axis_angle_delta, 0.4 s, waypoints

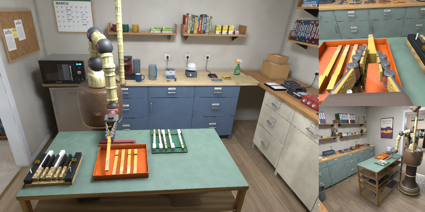R 615 149 128, 95 0 -30, 0 -100 0, 17. Base. Camera 1715 333 853, -90 10 -42, 10 99 2

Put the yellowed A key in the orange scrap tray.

position: 0.0 -0.1 -2.4; rotation: -0.04 1.00 -0.01 1.8; gripper: 0.7
